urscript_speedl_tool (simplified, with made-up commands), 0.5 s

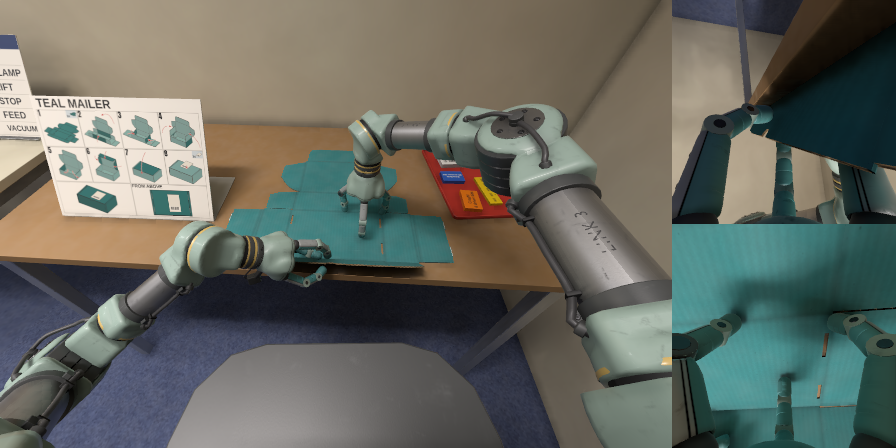R 72 523 512, 1 100 -1, 80 -1 -60, 98, tips 0 -56 146, 50 29 146, -50 30 146. L -32 491 350, 75 58 32, -56 30 77, 21, tips 0 17 146, 19 -11 146, -14 -8 146. Base. Head -1 47. Camera 1340, 0 73 68, 100 0 0

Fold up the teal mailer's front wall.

right: speedl(in_tool([0.000, 0.000, 0.000, 0.00, 0.00, 0.00]), a=5)
right: rq_move(77)
right: set_thumb([0.000, -0.002, 0.002])
right: set_index([0.000, 0.000, 0.000])
right: set_middle([0.000, -0.002, 0.000])
left: speedl(in_tool([0.012, 0.002, -0.003, -0.03, -0.09, 0.16]), a=5)
left: rq_move(226)
left: set_thumb([0.000, 0.000, 0.000])
left: set_index([-0.005, 0.003, 0.000])
left: set_middle([0.001, 0.001, 0.000])
set_base([0.000, 0.000, 0.000])
set_head([0.00, 0.00])
